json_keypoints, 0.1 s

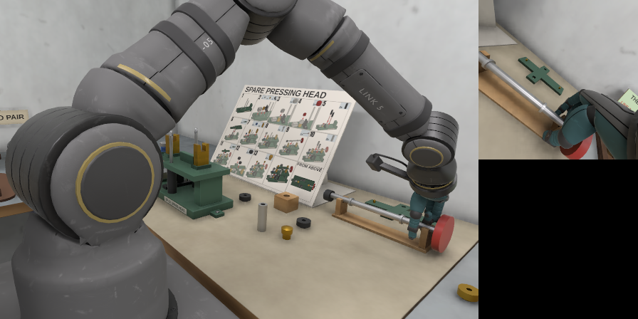R 588 -101 852, 1 12 -99, 100 -7 1, 18, tips 13 18 105, 13 61 105, 5 36 62. Base. Camera -16 -294 1117, 63 73 -25, 76 -64 3
{"arm": {"points": [586.2, -115.0, 971.1, 569.0, -99.5, 851.8, 606.7, -102.2, 852.0], "thumb": [13.0, 18.2, 104.7], "index": [13.3, 61.4, 105.4], "middle": [5.1, 35.7, 62.4]}, "base": [0.0, 0.0, 0.000]}

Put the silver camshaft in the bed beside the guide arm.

{"arm": {"points": [586.2, -115.0, 971.2, 576.0, -100.0, 852.0, 599.8, -101.7, 852.1], "thumb": [13.0, 28.2, 104.7], "index": [16.3, 55.4, 105.4], "middle": [5.1, 32.4, 61.5]}, "base": [-0.1, 0.1, 0.000]}
